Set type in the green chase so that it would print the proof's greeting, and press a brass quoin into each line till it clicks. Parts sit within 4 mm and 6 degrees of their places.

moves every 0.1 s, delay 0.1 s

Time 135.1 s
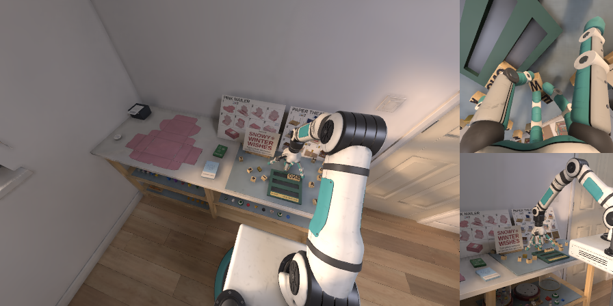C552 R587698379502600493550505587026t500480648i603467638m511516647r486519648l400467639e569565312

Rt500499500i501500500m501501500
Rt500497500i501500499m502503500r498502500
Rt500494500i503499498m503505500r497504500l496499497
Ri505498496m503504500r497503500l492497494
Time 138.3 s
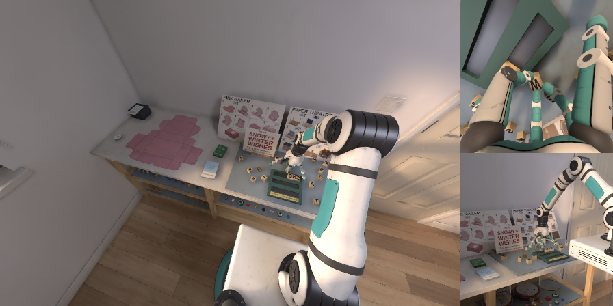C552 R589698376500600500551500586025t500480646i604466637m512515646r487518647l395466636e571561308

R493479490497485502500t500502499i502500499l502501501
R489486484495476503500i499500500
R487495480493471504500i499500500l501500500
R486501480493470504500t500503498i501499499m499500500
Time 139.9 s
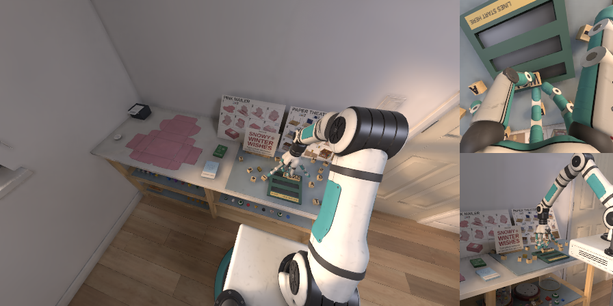C552 R581692366496599487499513599020t500482646i611464631m511514647r490514647l388464630e568557305

R502501497509500497500
R502501498508500497500m503505500
R501500499505500498500
hold
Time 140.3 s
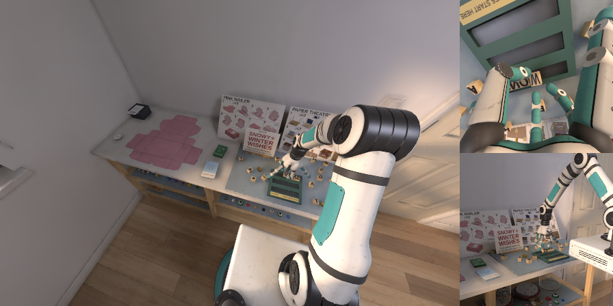C552 R582693366500600499499501600040t500471646i611464631m516522647r483522647l388463630e567553301

hold
R501499499
R501500499
R502505499
R502510500
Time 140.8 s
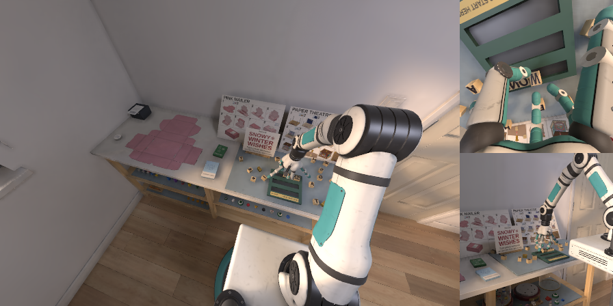C552 R582693366501600500499500600042t500471646i611464631m517524647r483523647l388463630e567553301

R501512500
R500509499
R500506498
R500503498t500501500m500499500r501499500
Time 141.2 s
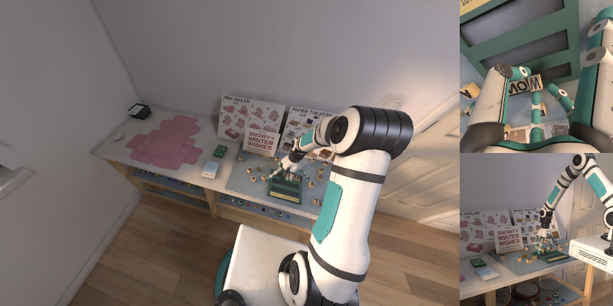C552 R582698366500600500499500600042t500471646i611464631m517524647r483523647l388463630e567556304

R500501497t500503499i501500499m498497499r502498499l501500500
R500499496t500500501m500499500r501500500l501500500
Ri502499498l499500499
R500499497t500500501i503499497
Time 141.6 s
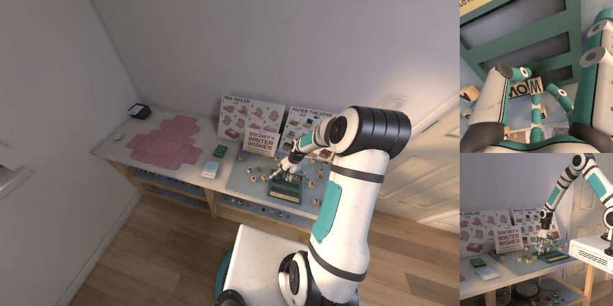C552 R582699365501600500499500600039t500473646i611464631m516522646r484522646l389464630e567556304

R500499496
R500499497t500503499i501500499m498498500r501498500
Rt500506500m496495500r503495500
R501499501t500509500m494493500r505492500
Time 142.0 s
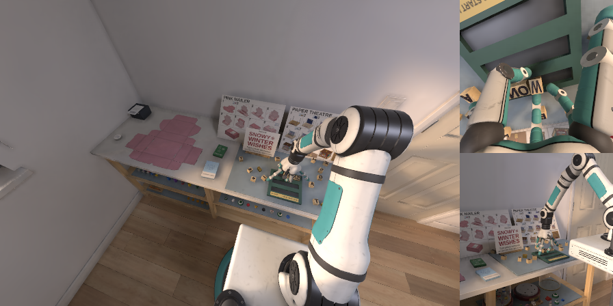C552 R582699364501600500499500600039t500473647i612464630m516522647r484523647l387463629e567555303

Rt500502500m499499500r501498500
Rt500502498i501500499m499499498r501498498l503501503
Rt500503497i497501502m500499498r501498497l506502505
Rt500505497i495501504m498496498r503495497
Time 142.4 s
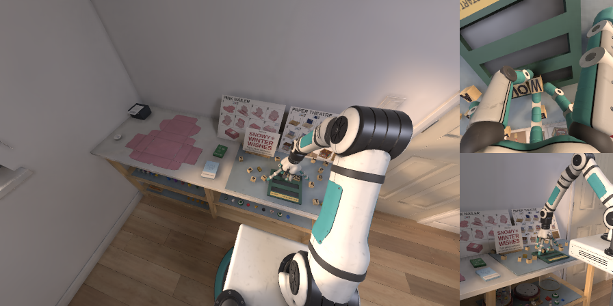C552 R582699365501600500499500600030t500477647i610464632m513518646r486519647l387464629e567556304

Rt500505498i495501504m498496499l506502505
Ri497501502r503495499l506502505
R500499499499500501500t500502499m499500500r502497499l506502505
R501498500494500503500t500502500i502499498l506502504
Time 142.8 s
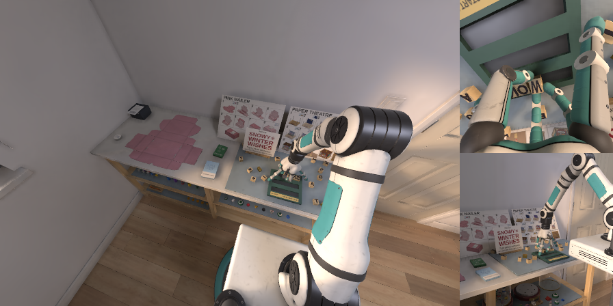C552 R582699365501600500499500600027t500479645i602467638m512516645r487519646l394466635e567556304

R502498502489500504500l503501502
R502497503487500504500i506498496m498499500l502500501
R502498502488500504500l501500501
R503499500493500502500
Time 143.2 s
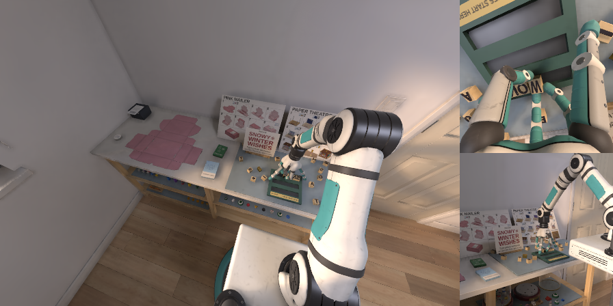C552 R582698365496599487499513599027t500479646i600467640m512516645r487519646l399468639e569560308

R504500498t500502499i502499498m499500499r501498499l501500500
R502500497502500499500t500501500i499500501m500501500r500499500l500500499
R501500497505500499500t500499500i498501502r500501500l499500499
R500500498507500498500m501501500r499501500
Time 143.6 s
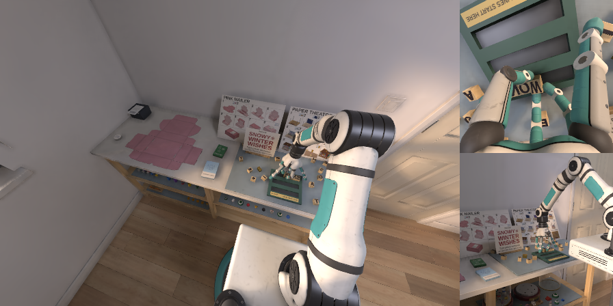C552 R583698365494598481499519598027t500479646i601467639m512516646r487519646l401468640e570562309

R500500498509500497500t500498500m501501500
R500499498511500497500m501501500r499501500
R500499497511500497500t500496500i504498497m503504500r497503500l497499498
R500499498507500498500t500496500i506498496m503505500r498503500l493498495
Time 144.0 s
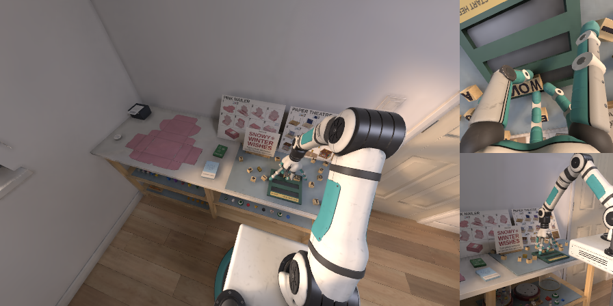C552 R583699365498600494499506600030t500477646i599468641m513517646r486520646l399467639e569558305

Rt500496500i510496492m503504501l491497493
Ri508498493m502503501l492497493
Ri505499496l494498495
R501498498t500501500i507498494m499500500r501499500l496498496
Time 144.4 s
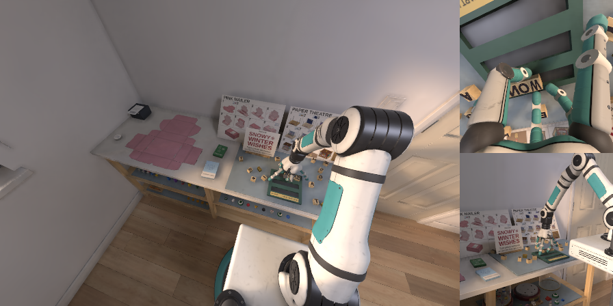C552 R583699365500600500499500600039t500473646i606465635m516521646r484522646l392465633e568556304

R501493499t500503499i506498495m498498499r501498499l499500499
R498488499500497500500t500500501m500500501r499500500l499500500
R491485500500489500500t500501500i503499497m500499500r500499500
R482484501500479500500t500503499i500500499m498498499r502498499l502500502
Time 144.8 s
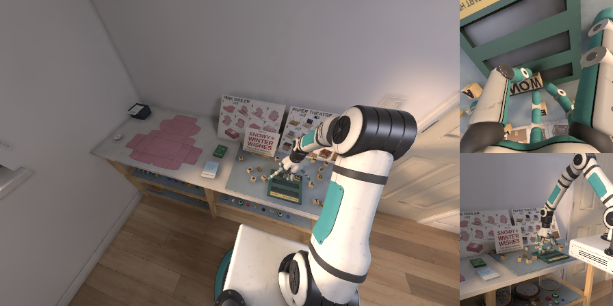C552 R583696365500600500498500600036t500474646i611464631m515521646r485521646l388464630e567554302

R472487502500467500500t500501500i501499499m500499500r501499501l499500500
R465492503500458500500
R462495503500454500500m501501501
R461495503500454501500t500499500
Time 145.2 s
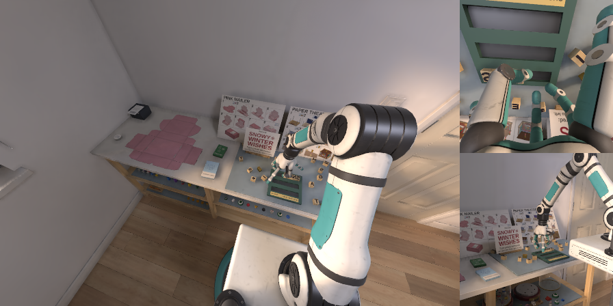C552 R572691366500600500454500589035t500475646i613463629m515520646r485521647l387464629e562552300

R460495503500453501500
R461495504500453500500l498499498
R462496508500453500500
R463498513500453501500
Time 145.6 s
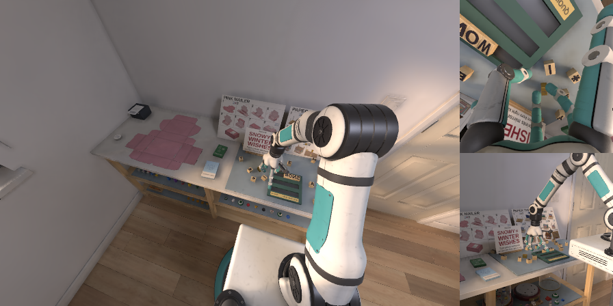C552 R554690368500600500408500538036t500474646i613463629m515521647r485521647l388464630e554551300

R466500519500453501500l500500499
R468501524500453501500
R468502528501453501500
R468503529501453501500
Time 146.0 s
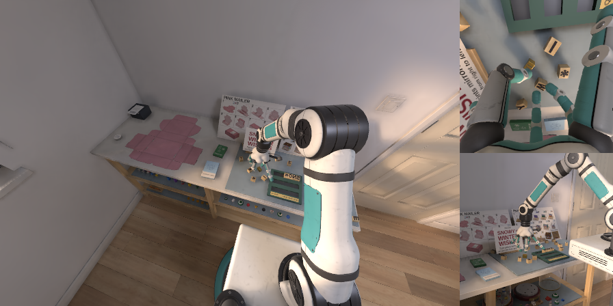C552 R539690376500600499405500469036t500474646i613463629m515521647r485521647l388464630e547555305

R469503529500453500500l500500501
R470503529500455500500
R472505527501458501500l500500501
R477506522501465501500
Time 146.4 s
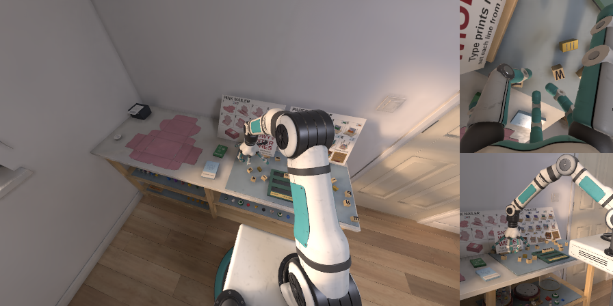C552 R526691389501600499446499416036t500474646i613463629m515521647r485521647l387463629e540564312

R485505513501477500500
R493504506501487500500
hold
R500499500
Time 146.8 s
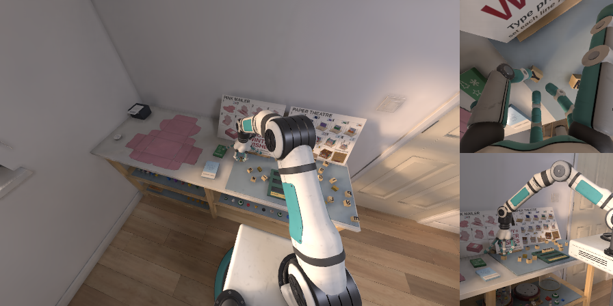C552 R518694396501600500482500402036t500474646i613463629m515521647r485521647l388464630e537571316

hold
hold
R500506499500498500500
R500511500500496500500t500501500m499498500r501498500
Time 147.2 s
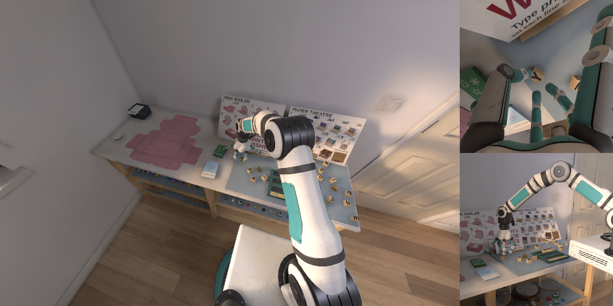C552 R518694396500600500483500402036t500474646i613463629m515521647r485521647l388464630e537571316

R500512500t500505500m497496500r503495500
R500509500500499501500
R500505499t500505500m496496499r504495499
R501502499t500505500m498498499r503496499
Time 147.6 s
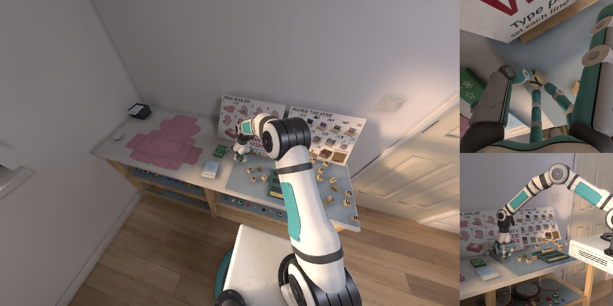C552 R518699397500600499486499401029t500477647i613463629m513518647r487518647l388464630e536574318

Rt500502499i500501500m498497499
Rt500505497i497501503m497494497r503496498l502500502
Rt500505496i493503506r503497497l506502505
Rt500507497i494502505m496493497r503496498l508502507
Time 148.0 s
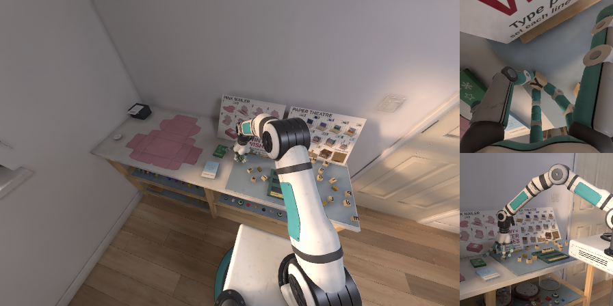C552 R518700397500600499486499401025t500479647i612464630m513518647r489515647l388464630e536575318

R500498499i494502505r503497498
R500494499t500506498i494502505r502498499l506502505
R501488498i494502505
R505480496501501500500i494502504r502499499
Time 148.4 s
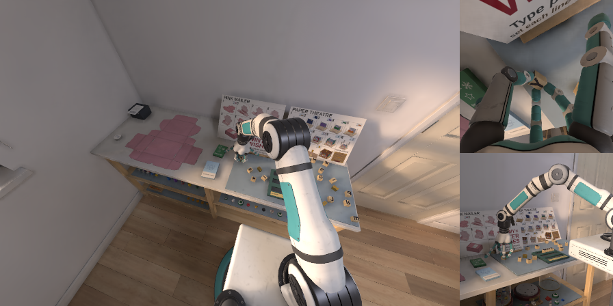C552 R518699397500600499486499401024t500480646i605466636m513517647r490514646l396466637e536574318

R512475493501502500500t500505498i498501501
R526478486502505499500
R539484480502509499500i498501501m496493497l499500499
R548489474503511499500i496501502r502500500
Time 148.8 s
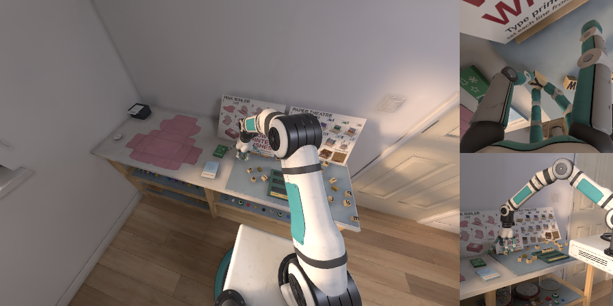C552 R523691394500600501483501402024t500480647i600468639m513517647r489514646l399467639e540566313

R553492472503512499500
R554495471503512500500i496501502
R554498471504513500500
R555502470504513499500
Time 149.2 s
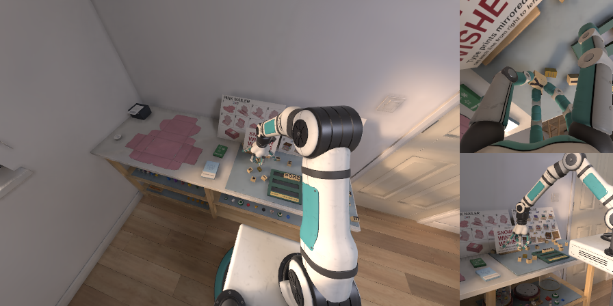C552 R545688383501600506466506406024t500480647i596469641m513517647r490514647l401468641e549555305

R554504471503512499500
R550506474503511500500
R544507477503510500500
R530507483502507500500
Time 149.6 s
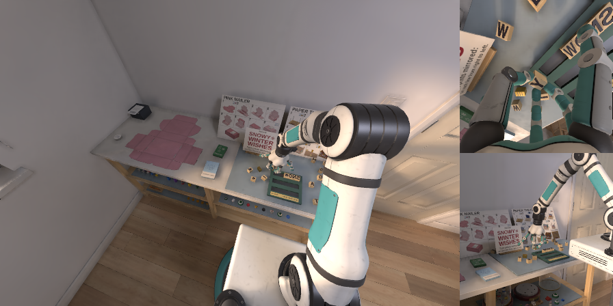C552 R567690372503599511449511414024t500480647i595469642m513517647r490514647l401468641e559550298

R517505491501503499500
R507503496501501499500
hold
hold
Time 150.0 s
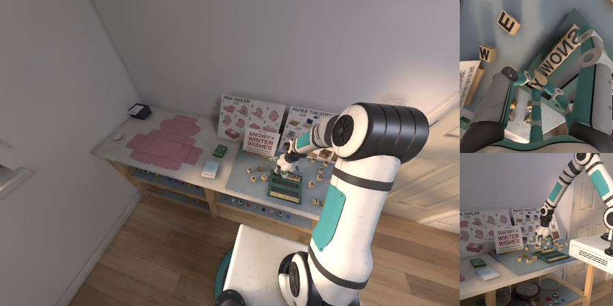C552 R576692367504599513444513418024t500480647i595469642m513517647r490514647l401468641e563550297

hold
R500504500498502498500
R499508500497503497500
R499509499
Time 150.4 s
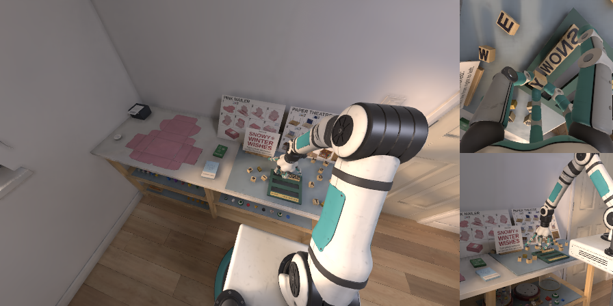C552 R576693367505599512443513419024t500480647i595469642m513517647r490514647l401468641e562550298

R501507498500501499500
R502505498
R501503498500500499500m496493496r501501500
R500501497
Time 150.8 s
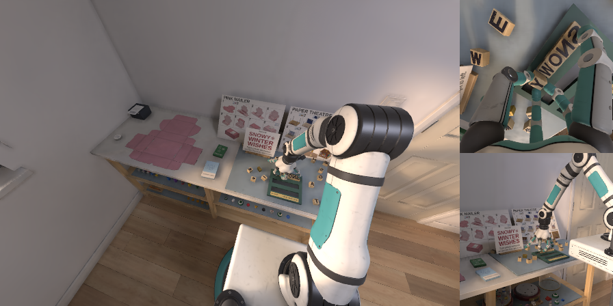C552 R576697367508599510442513420024t500480647i595469642m513517647r490514647l401468641e562552301

R499500496499500499500
R500500499493500500500
R502502502487500501500t500504498m497495497
R503504502489500501500t500501499m499498499r500499500l499500499
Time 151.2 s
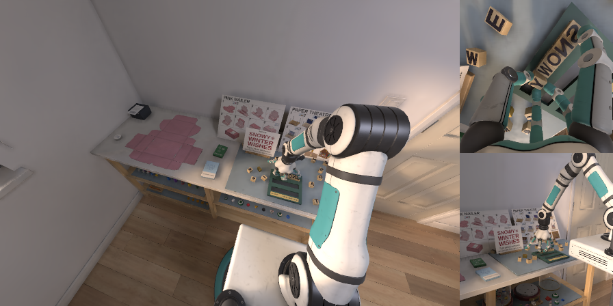C552 R576697367509599506442510419024t500480647i595469642m513517647r490515647l401468641e562553302

R504504500495500500500t500500499m500501500r499500500l499500500
Rt500499500m500501500r499501500
R502500499m501501500l498499499
Rt500499500m501501500r499502500
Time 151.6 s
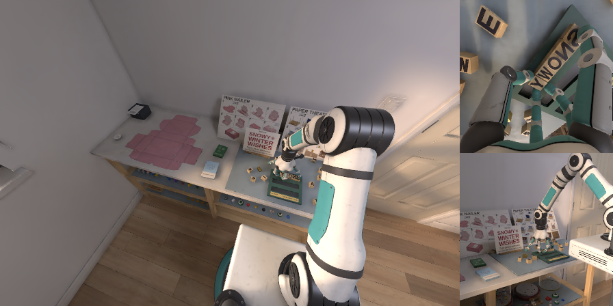C552 R577699367508600496442502419026t500478646i595469642m514518647r489515647l402469642e563557306

R501499499t500497500m502502500r498503500
Rt500495500i506498497m502503500r496505500l496499497
Rt500496500i511496493l491497493
Rt500498500i514496490l492497494
